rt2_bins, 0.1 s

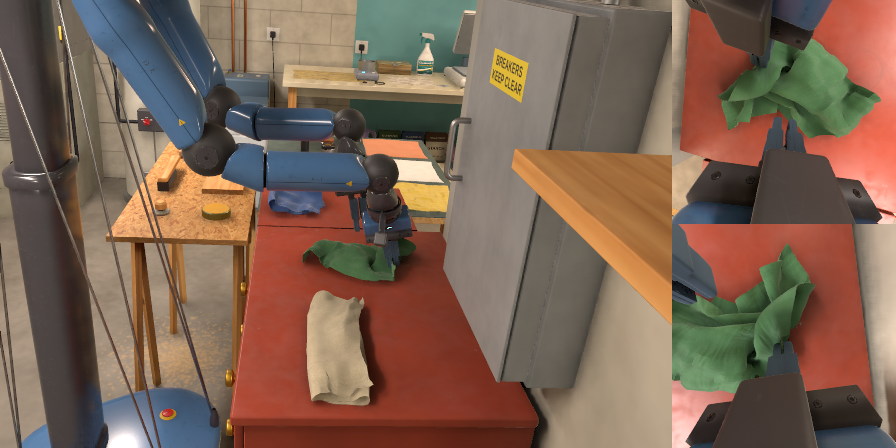R 642 -144 952, 25 25 -94, 97 -7 24, 2. L 581 -47 984, 17 -28 -95, -99 -4 -16, 8. Base. Camera 418 -1292 1530, 8 91 -40, 100 -6 6

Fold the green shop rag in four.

0 128 128 128 128 128 128 255 128 125 126 122 129 128 254 128 128 128
